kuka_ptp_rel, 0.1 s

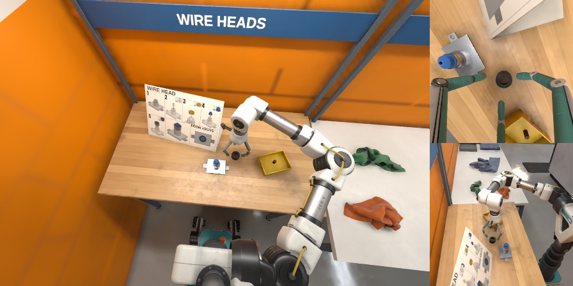R joints 102 35 -86 96 -84 97 -61, 520 -71 79, -1 1 -100, 55 -84 -1, 72, tips 0 -43 199, 37 21 199, -37 21 199. Torso joints 280. Base. Head 5 62. Camera 126 -1 905, 46 4 -89, 9 -100 0

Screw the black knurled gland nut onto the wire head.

PTP_REL {A1 -0.46, A2 0.07, A3 -0.20, A4 0.04, A5 -0.42, A6 -0.41, A7 -0.08}
GRIP(72.5)
